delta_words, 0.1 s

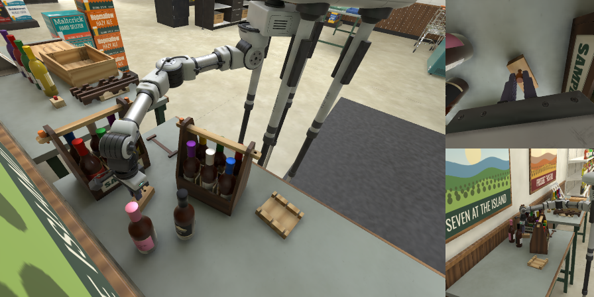R -241 598 374, 0 100 0, -84 0 54, 14. Base. Camera 667, 6 69 72, 100 -9 0

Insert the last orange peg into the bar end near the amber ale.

R right 11 up 51 ccw 5 close 14 B500500500
